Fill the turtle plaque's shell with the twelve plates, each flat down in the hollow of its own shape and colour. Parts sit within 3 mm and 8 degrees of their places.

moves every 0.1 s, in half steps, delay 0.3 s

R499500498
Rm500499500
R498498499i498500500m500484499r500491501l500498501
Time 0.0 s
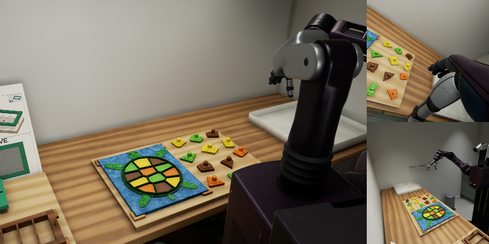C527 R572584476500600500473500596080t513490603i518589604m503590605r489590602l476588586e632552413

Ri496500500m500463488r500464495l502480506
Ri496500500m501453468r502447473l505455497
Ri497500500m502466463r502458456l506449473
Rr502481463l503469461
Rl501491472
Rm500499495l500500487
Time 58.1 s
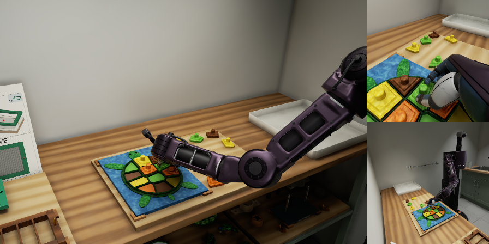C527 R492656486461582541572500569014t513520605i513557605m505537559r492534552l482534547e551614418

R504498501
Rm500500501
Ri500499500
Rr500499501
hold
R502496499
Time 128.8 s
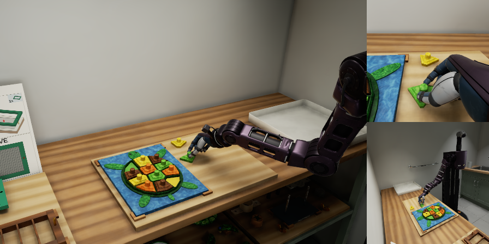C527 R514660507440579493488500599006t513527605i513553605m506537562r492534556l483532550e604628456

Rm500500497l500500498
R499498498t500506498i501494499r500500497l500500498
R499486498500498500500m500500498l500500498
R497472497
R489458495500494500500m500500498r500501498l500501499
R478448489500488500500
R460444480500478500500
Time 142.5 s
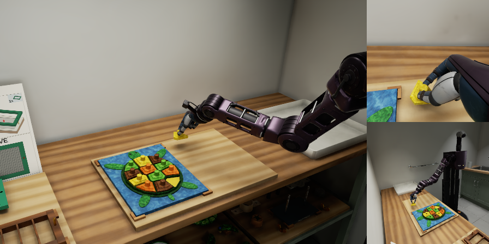C527 R504647524448585501503500600004t512527605i513551606m505537557r492534551l482533546e588618471

R494496436500538500500e434526391
R495500434500538500500e419518364
R494500429501540498500e421500366
R495500432501540498500e428482383
R495502434501538498500e436472398
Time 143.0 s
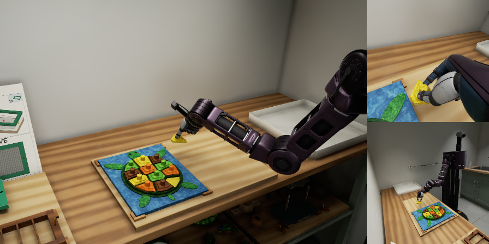C527 R503643509451585519537500593004t512527605i513551606m505537557r492534551l482533546e577625452

R495502434501538498500e442464408
R495500434501538498500e445456417
R494498436500538500500e449448426
R495500434500538500500e449442433
R494504436501538498500e451436442
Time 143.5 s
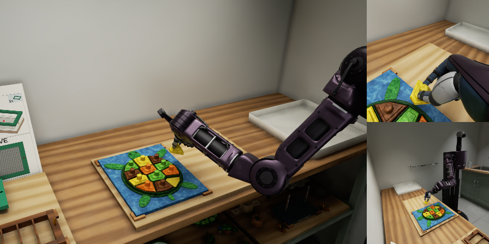C527 R502643492462586535567500574004t512527605i513551606m505537557r492534551l482533546e559621422

R494508436501538498500e452432452
R493516438500536500500t502507498e455434468
R496526444500532500500e462442487
R497534460500524500500e472462504
R499536475500514500500e483484514
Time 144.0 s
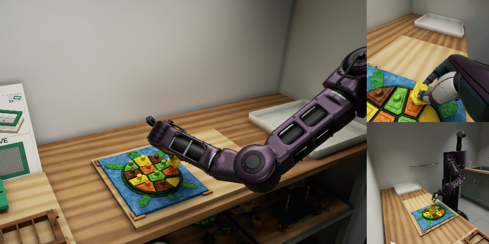C527 R501645475476586546589500546004t512527605i513551606m505537557r492534551l482533546e546605404

R501524488500506500500e492496512
hold
hold
hold
hold
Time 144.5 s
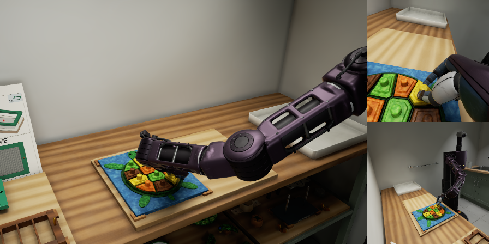C527 R500653468484585549595500532004t513527605i513551606m505537557r492534551l482533546e540597404

hold
R504498501
hold
R504498499
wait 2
R502502499501504496500e491492510
R502504499502504492500e485484516
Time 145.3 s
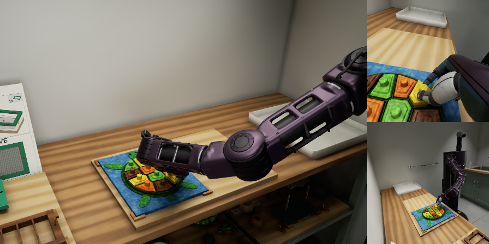C527 R500652468484586549595500532004t513527605i513551606m505537557r492534551l482533546e540597404

R500506500
R501510498e495494511
R502510499e496496507
R502506499t500505499i501495499e494496505
R502504499t500502500i500498500e494496505
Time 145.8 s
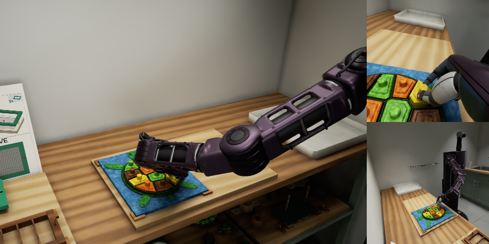C527 R501654468488586550595496530004t513527605i513551606m505537557r492534551l482533546e538595406

Rt500499500i500501500e495494503
R502500499t500497500i499503500
Rt500495499i499505499
Rt500492499i500509499m500500502r500500502l500500501
Rt500495499i500506499r500499502l501499502
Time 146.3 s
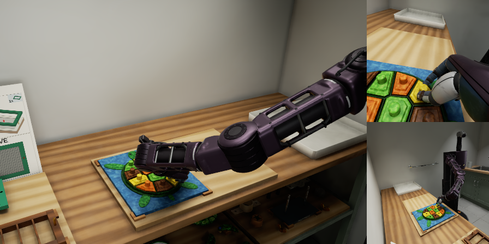C527 R500656468487586550595496530005t513526605i513552606m505537557r492534551l482533546e537593408

Rt500498500i500503500r500499502l501499502
R502496499m500500502r500500502l500500501
R502484499i500499500r500500502l500500501
R502470499m500500502l500500501e490474485
R505454497r500500501l501500501e482454476
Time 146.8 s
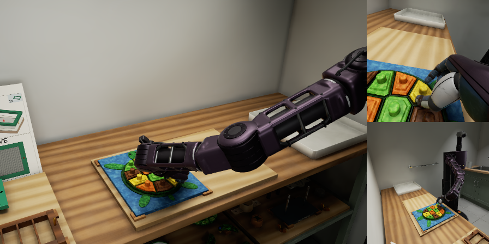C527 R501656468488586550595496530016t513519604i513560605m505537559r492533553l482532548e537593408

R507440496m500500501e484442468
R515426490l500500501e488428457
R530418484500502500500m500500501r500500501e489414451
R550424473e501406442
R568438462e515408436
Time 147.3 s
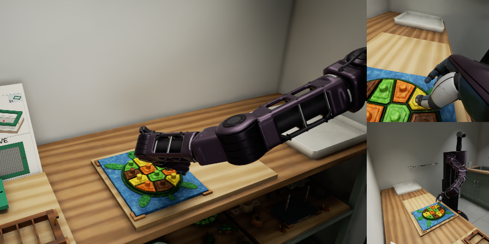C527 R501647468487586550595497530015t513520604i513559605m505537561r492533555l482533549e534584402

R578458456e521420444
R577476458e521430456
R562490466
R545496476
R525498485
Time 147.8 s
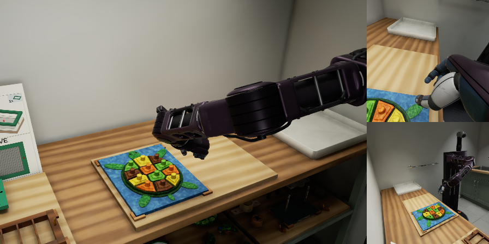C527 R515630460487586550595497530015t513520604i513559605m506537562r492533556l482532550e536560386

Re495478509
R502500499
hold
hold
hold
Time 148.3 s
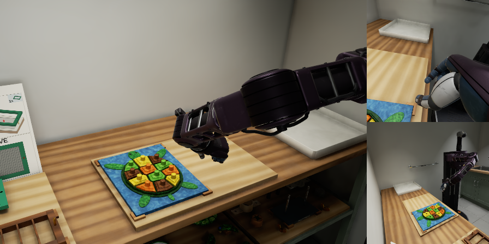C527 R525628454487586550595497530015t513520604i513559605m506537562r492533556l482532550e540553381

hold
hold
hold
hold
hold
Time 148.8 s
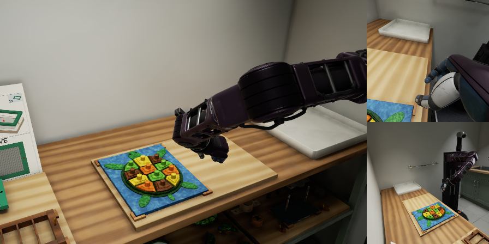C527 R524628455488586550595496530015t513520604i513559605m506537562r492533556l482532550e539552381

hold
hold
hold
hold
hold
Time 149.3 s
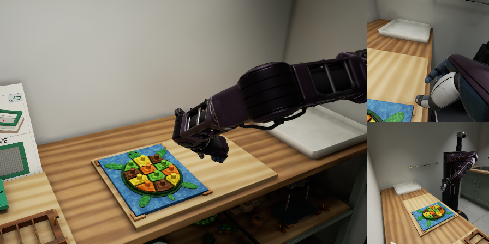C527 R524628455488586550595496530015t513520604i513559605m506537562r492533556l482532550e539552382

hold
hold
hold
hold
hold
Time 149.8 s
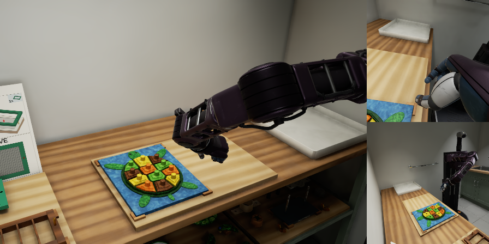C527 R524628455488586550595496530015t513520604i513559605m506537562r492533556l482532550e539552382

done
